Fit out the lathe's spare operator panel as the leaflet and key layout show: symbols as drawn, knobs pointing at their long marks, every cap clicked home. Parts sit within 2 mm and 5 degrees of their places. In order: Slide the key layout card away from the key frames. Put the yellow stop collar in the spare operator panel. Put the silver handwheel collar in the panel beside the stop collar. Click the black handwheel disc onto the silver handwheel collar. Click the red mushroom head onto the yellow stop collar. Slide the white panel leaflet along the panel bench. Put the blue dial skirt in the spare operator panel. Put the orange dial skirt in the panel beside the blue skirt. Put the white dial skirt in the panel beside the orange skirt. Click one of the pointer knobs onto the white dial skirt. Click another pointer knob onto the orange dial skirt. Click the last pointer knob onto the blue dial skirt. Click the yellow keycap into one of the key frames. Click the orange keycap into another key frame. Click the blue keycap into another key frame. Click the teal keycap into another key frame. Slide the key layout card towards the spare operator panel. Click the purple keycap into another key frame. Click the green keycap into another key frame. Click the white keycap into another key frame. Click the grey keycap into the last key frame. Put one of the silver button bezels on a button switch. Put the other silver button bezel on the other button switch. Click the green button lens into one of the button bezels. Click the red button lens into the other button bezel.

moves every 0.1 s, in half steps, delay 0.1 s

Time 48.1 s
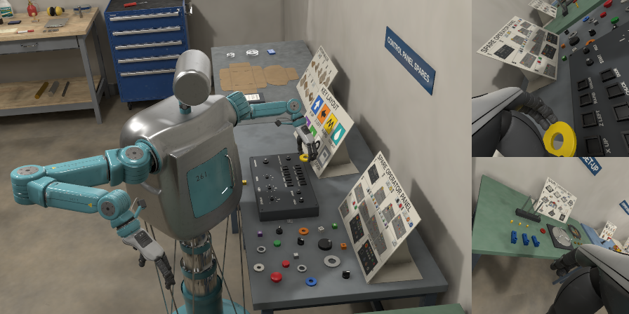C531 R425741507500600500575500433096t515488623i521606624m504606625e339691549 L556792728501600500447500585049t514487625i524423625m507422625e476742738

L445514554501522502500
L448516553502520500500
L455516547502520500500
L467514535500518502500
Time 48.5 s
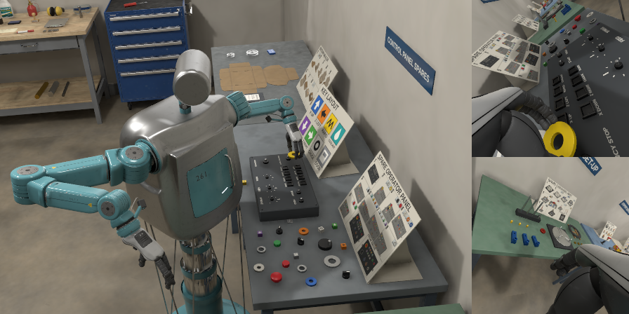C531 R425741507500600500575500433096t515488623i521606624m504606625e339691549 L544795739501600500461500592049t514487625i524423625m507422625e473741738

L483508520500512502500
Lt501494499
hold
hold
